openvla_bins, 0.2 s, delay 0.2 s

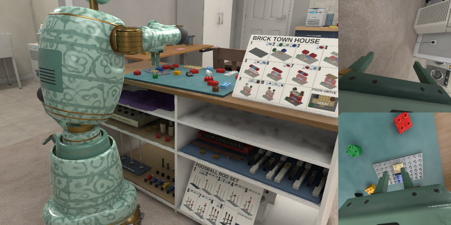R -83 -296 1607, 2 93 37, -63 -28 73, 33. L -723 236 1601, -76 59 27, -59 -80 11, 110. Base. Camera 1148, -1 -93 -36

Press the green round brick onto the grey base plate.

129 141 99 126 139 132 101 128 128 128 128 128 128 255 128 128 128
